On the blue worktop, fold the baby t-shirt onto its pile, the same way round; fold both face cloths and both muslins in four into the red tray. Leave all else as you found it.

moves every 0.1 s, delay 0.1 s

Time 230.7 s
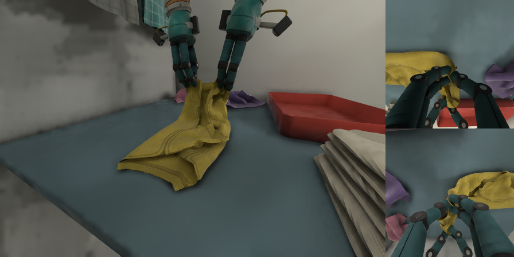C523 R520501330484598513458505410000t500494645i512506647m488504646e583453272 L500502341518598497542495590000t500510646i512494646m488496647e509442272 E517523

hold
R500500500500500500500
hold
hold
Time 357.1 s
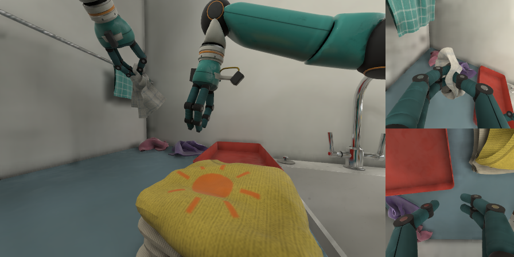C503 R505498331485597516453508412040t500471646i512528647m488528647e579470296 L456460355514558580598482496000t500508644i512497646m488497646e500434255 E497503

R506496497 L513513497484502495500
R506495496 L513514497484502495500e492499509
R507496496 L513517497484502496500e493507513
R507496497 L513517498484502496500
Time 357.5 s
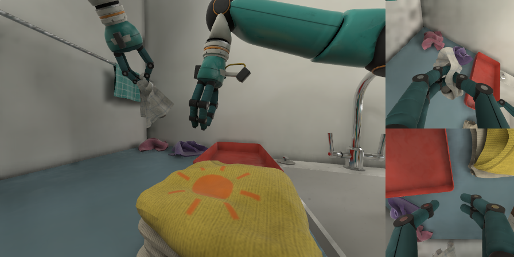C503 R507497330485598516453507412040t500471646i512528647m488528647e581469295 L461466354519573566597476498000t500508644i512497646m488497646e497433257 E497503

R507495497e508494497 L513516498484502496500
R507494495e509490496 L513516498484503496500
R508495495e510490496 L514518498484503495500
R508496496e510492496 L514520498484502496500
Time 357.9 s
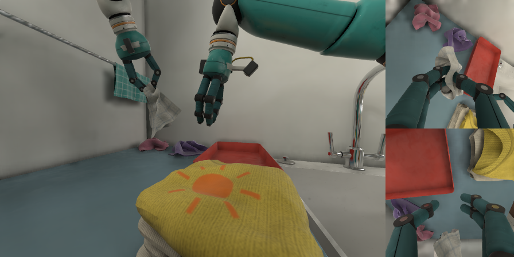C503 R511494328485597517453508412040t500471646i512528647m488528647e585466294 L468474352527586543595470502000t500508644i512497646m488497646e492434264 E497503

R509495496e509493496 L515520499485501500500
R510493494 L516520499485501504500
R511493494 L517523498485501506500
R511494494 L517524499486501506500
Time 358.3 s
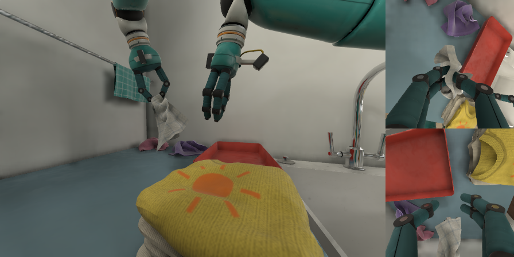C503 R515492325485597517453508412040t500471646i512528647m488528647e589463292 L475484350523595521597475507000t500508644i512497646m488497646e489438270 E497503

R510495495 L514525500485501506500
R507496496 L509524500486501505500
R503497498 L500522500491501501500
L491520499497501497500
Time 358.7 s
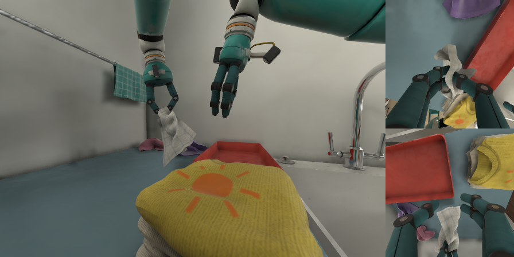C503 R518490324485597517453508412040t500471646i512528647m488528647e592463290 L479493350516599504598483509000t500508644i512497647m488497646e486444275 E497503

L482518498500500495500
R500500500 L476518497500500494500e493500504
L475518497500500495500e491500506
L476517497501500496500e492501506
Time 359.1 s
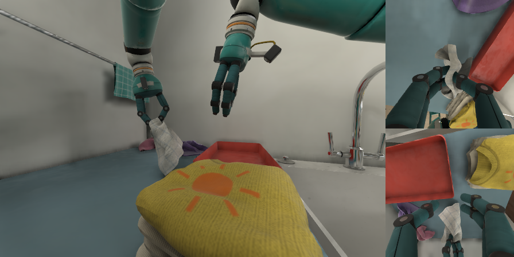C503 R518490324485597517453508412040t500471646i512528647m488528647e592463290 L471501349524597502597476509000t500508644i512497647m488497646e483446277 E497503

L477516498501500496500
L478518497500500496500
L478518497500500497500e491510509
L478517498501500497500t500474484e492512508
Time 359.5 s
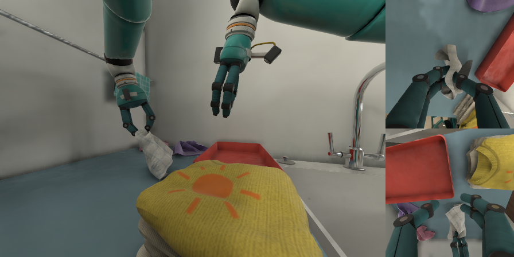C503 R518490324485597516453508412040t500471646i512528647m488528647e592463290 L461509348530595503595470509000t500508644i512497647m488497646e479448280 E497503

L478517497500500497500e490513509
L478517497500500497500e488509508
L479519498500500497500
L479518498501500498500
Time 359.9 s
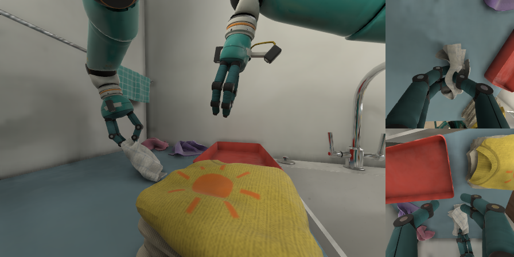C503 R518490324485597517453508412040t500471646i512528647m488528647e592463290 L451517347535594503593465509000t500508644i512497647m488497646e473453285 E497503

L480519498500500498500
L480519498500500498500
L481520498
L481520497500500499500
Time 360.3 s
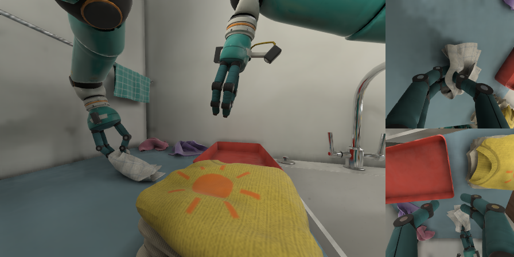C503 R518490324485597517453508412040t500471646i512528647m488528647e592463290 L443525346537593504592463509000t500508644i512497647m488497646e469456287 E497503

L485516498500500499500
L489511499501500499500
L495506500
hold
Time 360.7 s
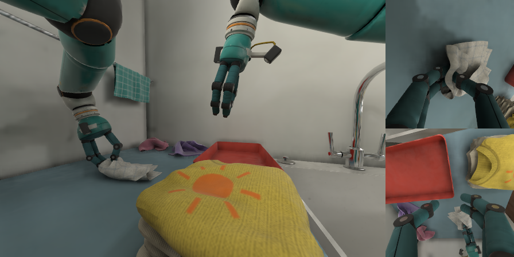C503 R518490324485597517453508412040t500471646i512528647m488528647e592463290 L437531346539592504592461508000t500508644i512497647m488497646e464460290 E497503

hold
hold
L499499500499500502500t500477487i500520489m500518490
L499498500499500504500t500490494i500506495m500504496
L499498500499500505500t500507500i500489499m500488500
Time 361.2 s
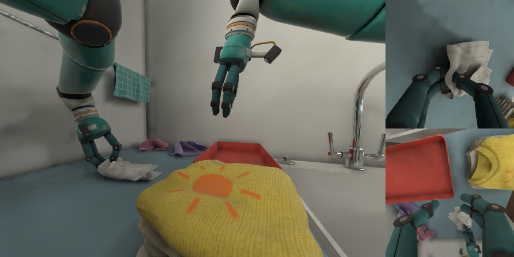C503 R518490324485597517453508412040t500471646i512528647m488528647e592463290 L437531346538593504592462509000t500508644i512497647m488497646e464461290 E497503

L498499499500500505500t500513502i500483500m500483501
L498499499500500505500t500516503i500482501m500482502
L498498500499500505500t500511502i500488501m500489501
L498498500499500505500t500504500i500496500m500496500e504497498
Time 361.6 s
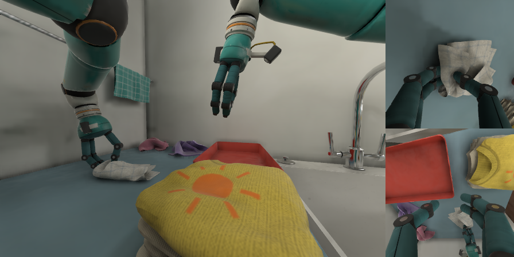C503 R518490324485597517453508412040t500471646i512528647m488528647e592463290 L436531345531595503595469509018t500518645i512483646m488483646e467461289 E497503

L499499500500500504500
L499499500500500503500i500501500
hold
hold
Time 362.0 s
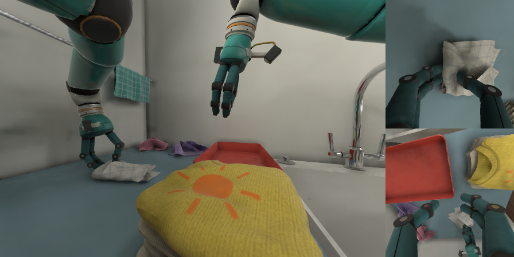C503 R518490324485597517453508412040t500471646i512528647m488528647e592463290 L435530345524597503597475509026t500522645i512479646m488479646e468460288 E497503

hold
L500494500500500502500
L500487500499500504500
L500479500499500507500
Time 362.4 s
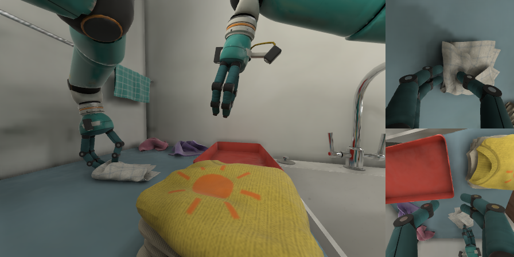C503 R518490324485597517453508412040t500471646i512528647m488528647e592463290 L435527346522598502597478509026t500522645i512479646m488479646e470459288 E497503

L501476500499500509500
L504474501499500508500
L507473503499500507500
L509474504499500508500
